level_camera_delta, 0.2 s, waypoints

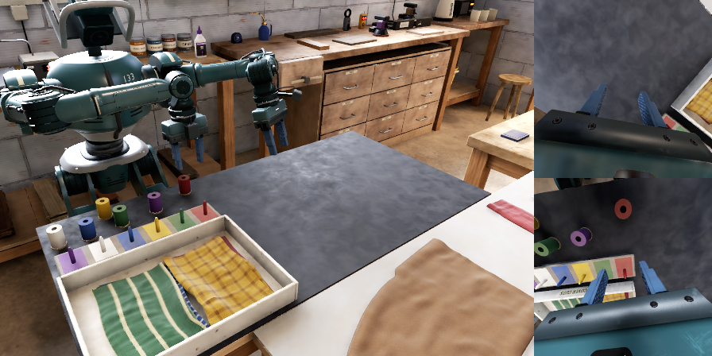R -201 501 955, 6 100 -5, 75 -1 66, 56. L 41 478 1011, 26 96 -14, -49 0 -87, 56. Base. Camera 651, 1 50 87, 100 -2 0

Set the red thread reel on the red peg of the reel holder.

R490504522507509507503 L520498566503498505500 B500500500
